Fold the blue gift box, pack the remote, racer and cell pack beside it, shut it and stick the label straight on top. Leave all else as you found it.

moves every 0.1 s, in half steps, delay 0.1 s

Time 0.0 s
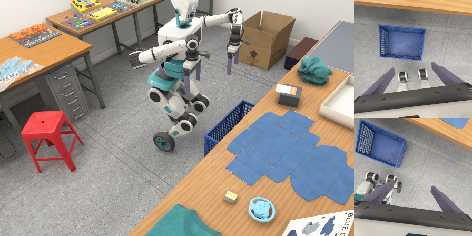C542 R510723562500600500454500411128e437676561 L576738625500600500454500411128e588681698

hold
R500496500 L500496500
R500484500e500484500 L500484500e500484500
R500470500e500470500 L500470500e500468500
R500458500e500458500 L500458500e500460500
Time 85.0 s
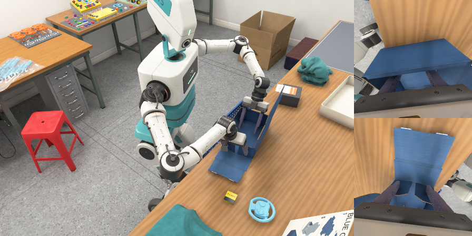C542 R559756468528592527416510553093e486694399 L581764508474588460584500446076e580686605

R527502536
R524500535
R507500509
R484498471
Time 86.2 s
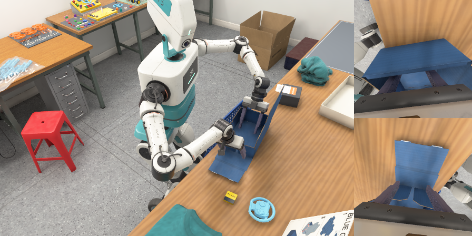C542 R555755461528592527416511553093e477692396 L581764508474588460584500446076e580686605

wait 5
R504502499
hold
hold
R485504469496514501471
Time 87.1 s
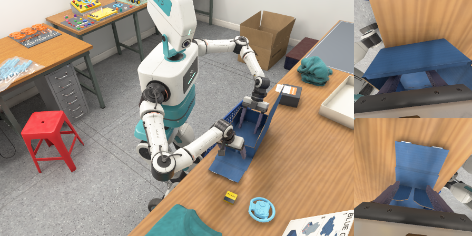C542 R555755461528592527416511553093e477692396 L581764508474588460584500446076e580686605

R466504437490528503500
R458504424488534503500
R459504426488534503500
R459504426489532505500
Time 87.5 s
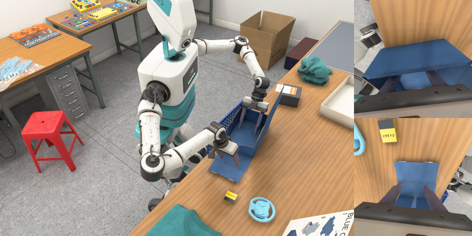C542 R548755448531594515428513568065e468690394 L581764508474588460584500446076e580686605

R458504424489532505500
R457504427488532503500
R460506432490530503500
R471516448493524504500
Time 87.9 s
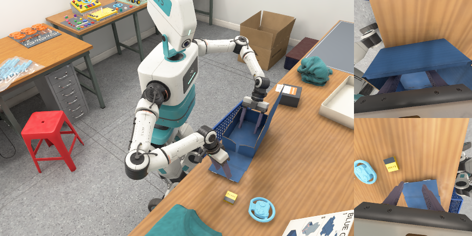C542 R538756432531595499446518582064e455685394 L581764508474588460584500446076e580686605

R482528466495516504500
R493538483496508501500
R502540499
R510528512
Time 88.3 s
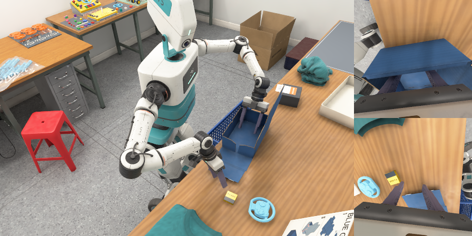C542 R534762426529595493455520587064e450684395 L581764508474588460584500446076e580686605

R513512517501500502500
R514506519507500502500
R516496518515500502500 L499522502
R514484521519500501500
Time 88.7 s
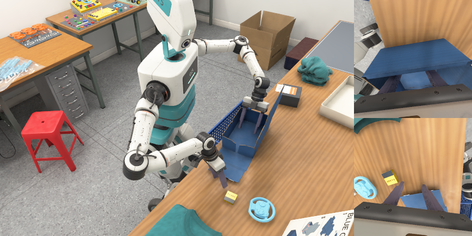C542 R535763427527596494454519587062e453686394 L581764508474588460584500446076e580686605

R515472525524498497500
R522464535528500494500
R530464548527502492500
R542476567526504491500e518502497
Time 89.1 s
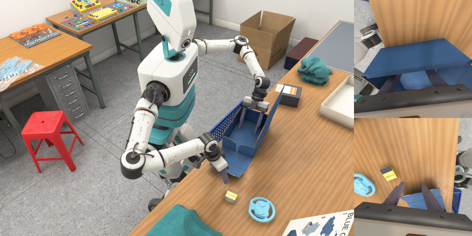C542 R537757431527596510454504589062e452684394 L581764508475588460584500446076e580686605

R550488582526506489527e532510497
R540480578523512492500e531510498 L491524496
R531462568521518494500e527504499
R532460564517518495500
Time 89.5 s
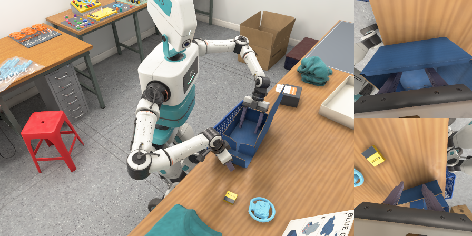C542 R546751446534591524460491591063e457685394 L582764509475588461584500446077e580686606

R529472560516514498500
R521484544510508499500
R513492525506504498500
R508496512
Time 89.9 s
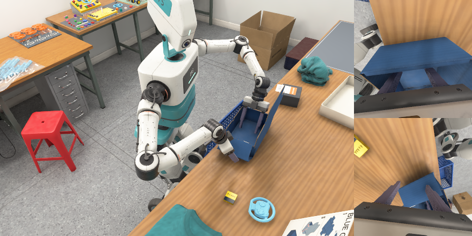C542 R551746457538588528468484593088e464687394 L582764509475588461584500446077e580686605

R503500503
hold
hold
R502508506515506502500 L493526498499500504500
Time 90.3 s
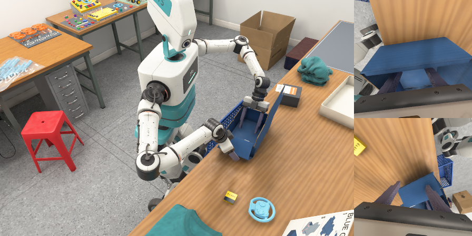C542 R551745458539588529468483593088e465687394 L582764509475588461584500446077e580686605

R503514510530512504500 L494530500496502507500
R503516512534514503500 L496534501494502508500
R505514511534514503500 L497538503496504507500
R507514510534516503500
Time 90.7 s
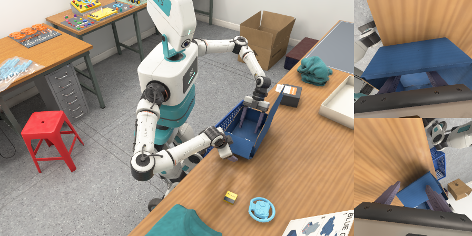C542 R551747460540581543477463590088e460688394 L582764509472586457584500446077e579687607

R509514510534516503500
R514512515530514502500
R519508522521510502500
R526500532502504501500
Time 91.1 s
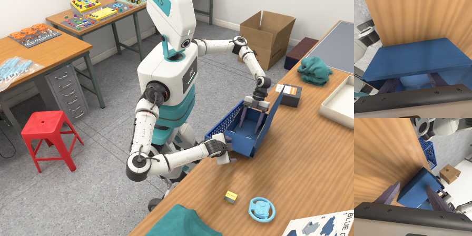C542 R552749463544569558486442580089e456689394 L582764509471585456584500446077e579688608

R532494541485496500500
R532492541473490499500
R527494536466488499500
R523496531464488498500e584500510
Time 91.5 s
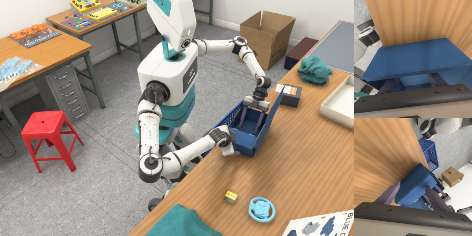C542 R558747472542575551482452586088e466692395 L582764509471585455584500446077e579688608

R522498527462490496500
R521500523462492496500
R520502519463494496500
R517504510463496494500
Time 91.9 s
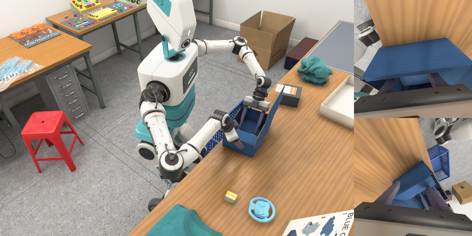C542 R562746477541585534476474594088e484692398 L582764509471585455584500446077e579688608

R513508501462498492500
R511508495464498489500
R509504493466496489500
R509502493466494489500
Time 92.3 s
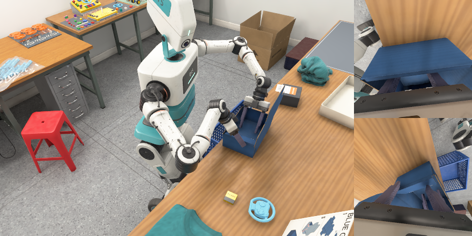C542 R564747478547588507473506596089e499692404 L582764509471585455584500446077e579688608

R507502494464492489500
R507502494465488493500
R507502494466484499500
R507506494469482507500
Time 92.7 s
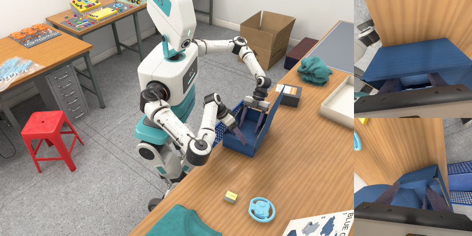C542 R565746477554584488468533589089e510691411 L582764509471585455584500446077e579688608

R507512494472480512500e532478524
R509520493478480517500
R507526494483482521500
R505530495485484521500
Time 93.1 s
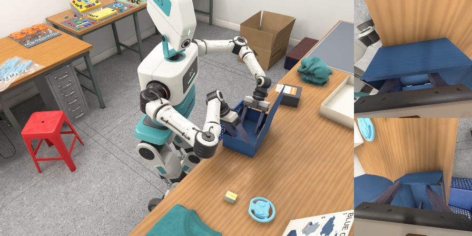C542 R566748477549585480453545576089e517687416 L582764509471585455584500446077e579688608

R504534493487484520500
R504538493486484525500
R507540496485482529500 L497540503
R508540498492486525500
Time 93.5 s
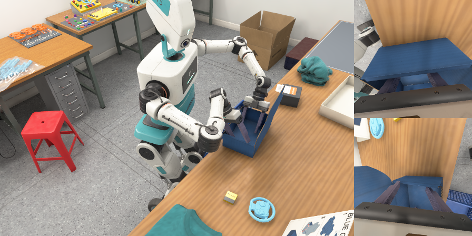C542 R565749476541586472440549563089e521685421 L582764509471585455584500446077e579688607

R510534497
R509518495
R510504497
R507500496
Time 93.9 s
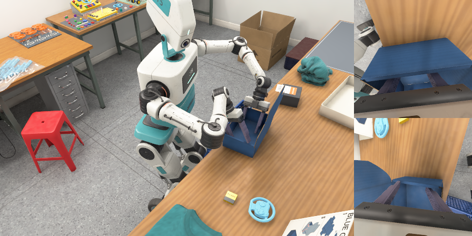C542 R566749476537587469435548559089e524684424 L582764509471585455584500446077e579688608

R503500497506498507500 L497540503
R501500498
hold
hold
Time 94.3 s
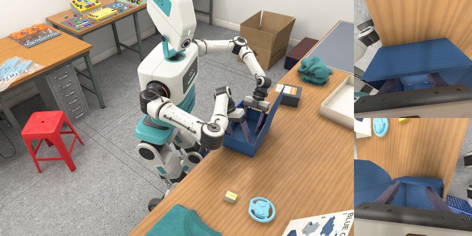C542 R566749476535589472434545560089e523683423 L582764509471585455584500446077e579688608

hold
R515504494489492497500 L497540505
R525502493479484493500 L500542506
R527502492475482492500 L500542508
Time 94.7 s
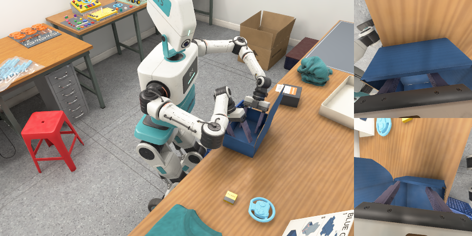C542 R567749476538587469432549554089e524682423 L582764509471585455584500446077e579688608

R525506493477484492500 L501544510
R518522497486490496500
R508534500496496499500
R504534499
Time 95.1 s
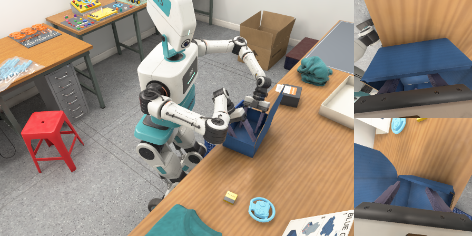C542 R571751475546580462430559541088e527681428 L582763509471584455584500446077e579689608

R501526496
R498514492
R497504488
R496500487
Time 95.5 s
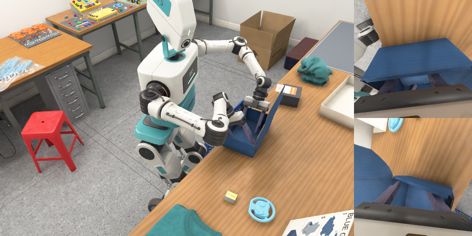C542 R571755474546580462430559541088e527684428 L582763509470584454584500446077e579689608

R496498487
R493496483
R493492481 L501544512
R493482483
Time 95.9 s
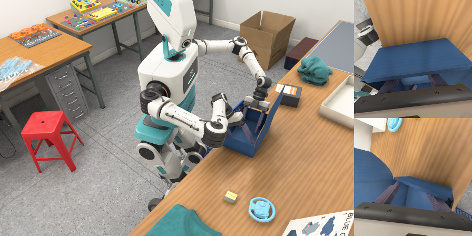C542 R570754473547580464431559542090e525684425 L582763509470584454584500445077e579689608

R494472485495502504500
R489480484500508500500
R485492483507514496500
R484506486507514496500
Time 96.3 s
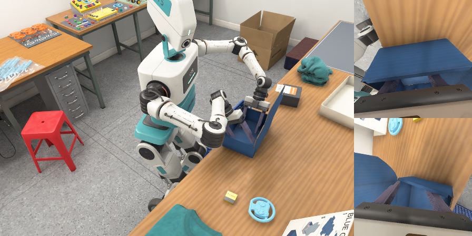C542 R569749473549580465436560547089e524682424 L582763509470584454584500445077e579689608

R484516488504510501500
R487526491501504504500
R489536491
R491540490
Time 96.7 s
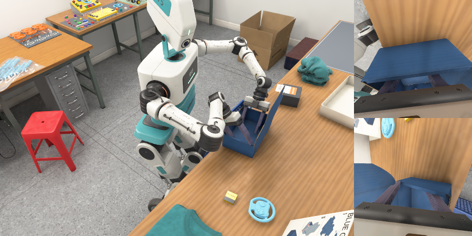C542 R568751472550580466442560555089e522684422 L582763509470584454584500445077e579689608

R493546490
R493542490499500511500
hold
R493540491 L502544514
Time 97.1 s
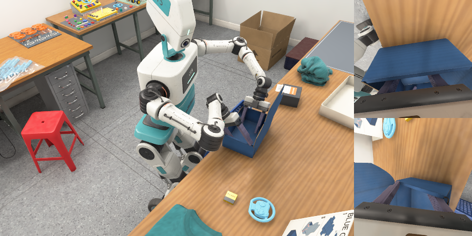C542 R568752472553577464443564553092e523686423 L582763509470584454584500445077e579689608

R493540490504500515507 L501544512
R493538490504500515500
R493532491504500515506 L501536512
R496494499 L498498509
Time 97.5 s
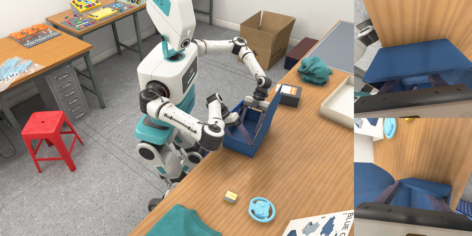C542 R568752472553576463444564552092e523686423 L582763509470584454584500445077e579689608

R498450507e506442500 L498452507e504466501
R495410512e507406504 L496408501e504450505
R485398513501500504539e502396506 L495390504e501444510
R469430494504496507500e479426483 L497402518503500497500
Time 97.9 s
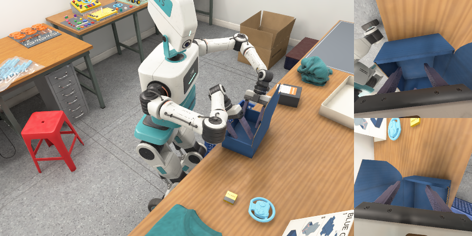C542 R567739474547581465439559553088e524675424 L581750509470585457583502445077e580683609

R452464470506492515500e454464453 L493418533507500496500
R435496447510490520500e425492425 L484448561516500489500
R432516434511488524500 L477476589524500481500
R444524426511486524500 L476488606527500478500
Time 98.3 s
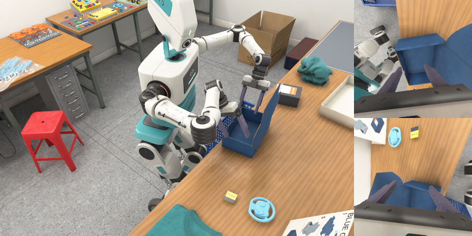C542 R558732468541587471431550553113e514665414 L579736517474589462584501445077e577672615

R463528421511486524500 L475488611527500478500
R486532414510488522500 L475488611528498480500
R508534409508490521500 L475488611530498479500
R519532405507490519500 L475488611530500479500
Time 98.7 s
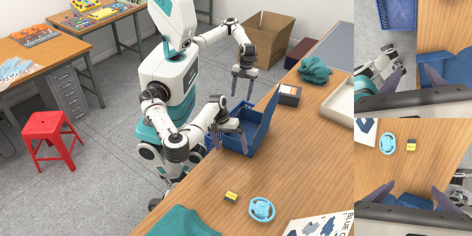C542 R550738448526595484418530548128e490669399 L573732544493598483584497446077e569667628

R526530406509490516500 L477488604528500480500
R532522406508490514500 L487492564517500487500
R536516407506490513500 L496498522e491492507
R540512406503490512500
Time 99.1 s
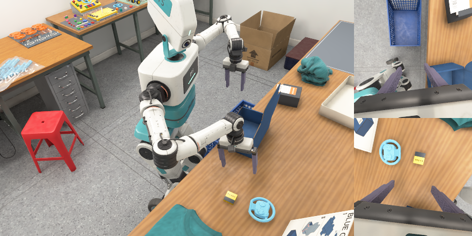C542 R555743430516598492412518544128e481673395 L569729561505600497584494446077e561667637

R542508405503490512500e522496506
R545502407505490511500 L500502500
R547500408505492511500
R543504415503492510500
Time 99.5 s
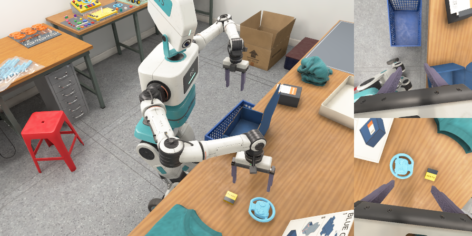C542 R565745407506600498407506537128e486673397 L569729561505600498584495445077e561665637

R535502426502492508500
R525500449
R515500473499498502500
hold
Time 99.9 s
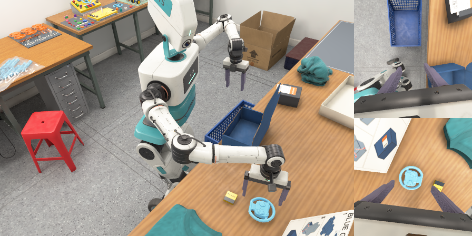C542 R572745393500600501406500533128e496674401 L569730561505600498584495445077e561665637

R501500496
hold
hold
hold
hold
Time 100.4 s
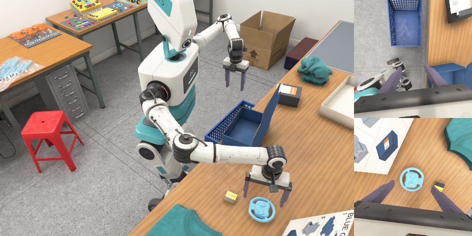C542 R572745392500600500406500533128e498674402 L569730561505600498584495445077e561665637

hold
L499500502
hold
hold
hold
